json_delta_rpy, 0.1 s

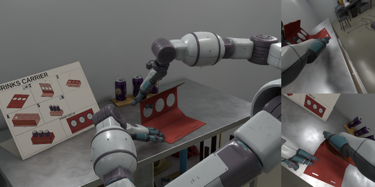R 713 229 908, -37 -10 -92, 90 22 -38, 0, tips 84 118 99, 33 102 130, 7 106 138. L 625 363 771, 5 -12 -99, -24 96 -13, 35, tips 73 -128 92, 38 -176 120, 6 -191 124. Base. Camera -443 970 1530, 80 -46 -37, -51 -86 -2

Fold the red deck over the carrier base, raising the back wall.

{"right": {"position": {"x": -17.9, "y": -4.2, "z": 0.0}, "rotation": {"roll": 1.0, "pitch": -3.8, "yaw": 0.0}}, "left": {"grip": 0.17, "index": {"index_x": 0.5, "index_y": -0.9, "index_z": -1.1}}}
